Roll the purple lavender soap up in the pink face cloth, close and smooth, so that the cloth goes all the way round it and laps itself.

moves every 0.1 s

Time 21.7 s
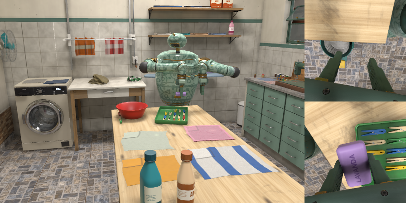C514 R559608736500600500498500400045e485556754 L600609749500600500501500600050e666568769

B501564491
B501564491
B500565491
B500566490
B501566490
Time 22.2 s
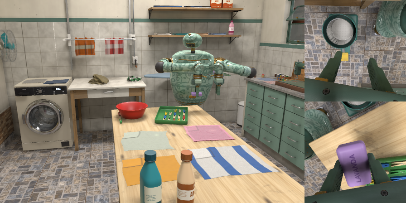C514 R589608735500600500495500400045e517556756 L631609746500600500505500600050e697568764

B501567491
B501566491
B500566491
B500566490
B501565491
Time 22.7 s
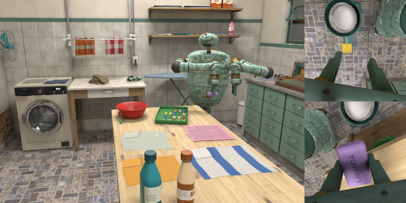C514 R621608733500600500491500400045e549556756 L663609743500600500508500600050e729568758

B501564491
B501564491
B500562491
B500562491
B500560492
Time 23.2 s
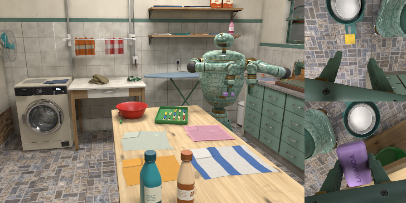C514 R650608730500600500488500401045e579556755 L693610738500600500512500599050e760568752

B501558492
B501556492
B501554492
B500553492
B500550493
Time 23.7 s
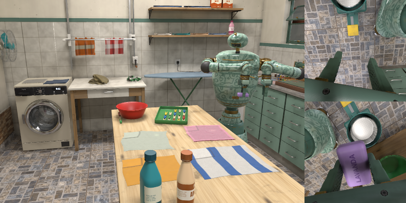C514 R676608727500600500485500401045e606556754 L718610733500600500514500599050e786568745

B500548493
B501546494
B500544494
B500540494
B500537494
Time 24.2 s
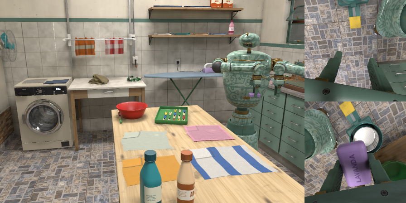C514 R696608723500600500483500401045e627556752 L739610729500600500517500599050e808568739

B501535495
B500532496
B500529496
B500526496
B500523497
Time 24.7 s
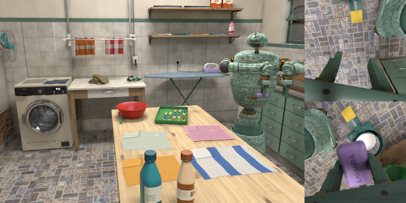C514 R709608721500600500481500402045e642556751 L752610726500600500518500598050e822568734

B500519498
B500516498
B500513498
B500509498
B500506499
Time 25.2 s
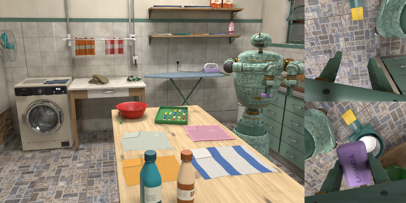C514 R716608720500600500481500402045e649556750 L759610724500600500519500598050e829568732

hold
hold
hold
hold
B500502498
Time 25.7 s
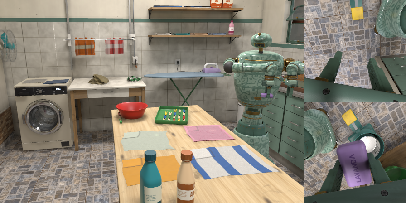C514 R716608720500600500481500402045e650556750 L759610724500600500519500598050e830568732

B500505495
B501508490
B501511486
B502515482
B502519478
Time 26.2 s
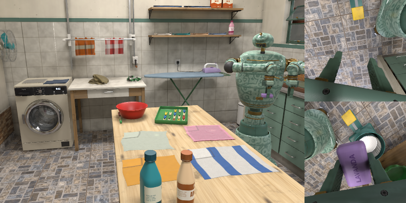C514 R716608719500600500476500403045e651556752 L759609722500600500524500597050e830568727

B502522473
B503525469
B503529465
B504532461
B504535457
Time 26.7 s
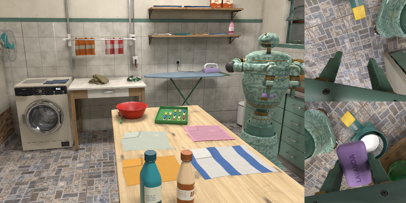C514 R716608718500600500464500407045e656556758 L760610715500600500536500593050e831568712

B505538453
B505541450
B506544447
B506547443
B507549440
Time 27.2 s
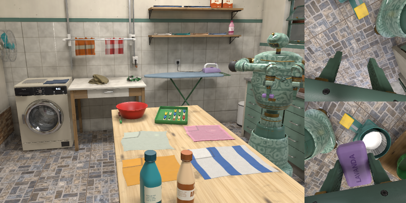C514 R717608716500600500447500415045e665556767 L759610705500600500553500585050e828568689

B507551438
B508554435
B508555432
B509558429
B509559427
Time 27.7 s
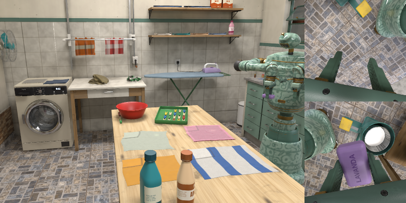C514 R716608713500600500427500431045e678556775 L754609692500600500572500569050e817568660

B509562424
B509563423
B510564422
B510565420
B510566419
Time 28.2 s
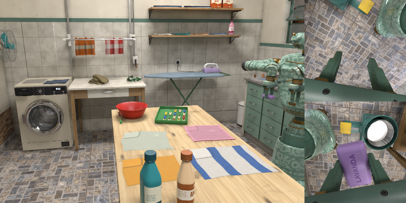C514 R715608710500600500411500455045e696556781 L745610679500600500589500545050e797568631

B511567418
B511568417
B511569416
B511569415
B511568416
